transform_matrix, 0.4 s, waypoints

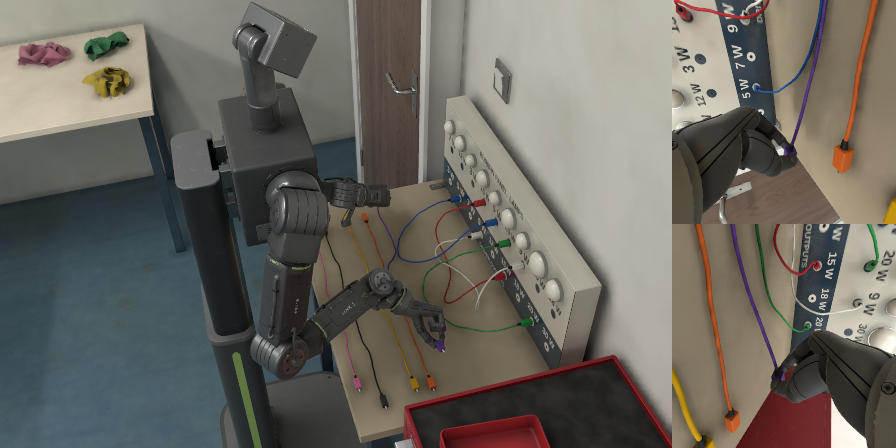R 352 -238 60, 15 -74 -66, 97 25 -6, 2, tips 13 28 104, 13 49 105, 6 38 53, -9 35 48, -18 35 43. L 360 297 56, 15 74 -66, -96 26 6, 2, tips 13 -29 104, 13 -50 105, 5 -38 53, -8 -36 47, -18 -35 43. Base. Camera -55 -1282 1440, 13 73 -67, 97 -23 -6
right matrix: -0.209 0.966 0.152 0.352 0.627 0.251 -0.737 -0.238 -0.751 -0.059 -0.658 0.060; gripper: 0.002; thumb: 0.013 0.028 0.104; index: 0.013 0.049 0.105; middle: 0.006 0.038 0.053; ring: -0.009 0.035 0.048; little: -0.018 0.035 0.043
left matrix: -0.217 -0.964 0.152 0.360 -0.627 0.257 0.735 0.297 -0.748 0.065 -0.661 0.056; gripper: 0.002; thumb: 0.013 -0.029 0.104; index: 0.013 -0.050 0.105; middle: 0.005 -0.038 0.053; ring: -0.008 -0.036 0.047; little: -0.018 -0.035 0.043
base: 0.000 0.000 0.000

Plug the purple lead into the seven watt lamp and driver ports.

right matrix: -0.339 0.897 0.282 0.354 0.568 0.434 -0.699 -0.221 -0.750 -0.077 -0.657 0.093; gripper: 0.000; thumb: 0.016 0.053 0.093; index: 0.018 0.026 0.094; ring: -0.009 0.035 0.047; little: -0.018 0.034 0.043
left matrix: -0.352 -0.899 0.262 0.382 -0.545 0.424 0.723 0.301 -0.761 0.112 -0.639 0.078; gripper: 0.000; thumb: 0.016 -0.054 0.093; index: 0.018 -0.024 0.092; middle: 0.005 -0.037 0.053; ring: -0.008 -0.034 0.048
